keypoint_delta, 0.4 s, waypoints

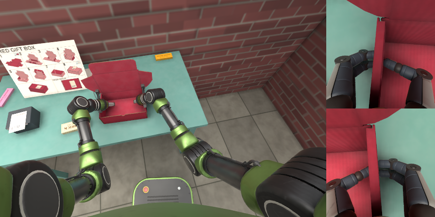R -104 802 528, 1 85 53, 98 -10 15, 8, tips 0 -24 127, 12 2 131, -12 1 130. L -363 800 489, -17 84 51, 98 10 16, 7, tips 0 13 123, 12 -12 133, -12 -10 133. Base. Camera 816, 0 86 50, 100 0 0

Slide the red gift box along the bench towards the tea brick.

R501495497438500493541497508t500483517i500536499m500537500 L499494499555503507466501495t500521512i500474498m500472498 B500500500
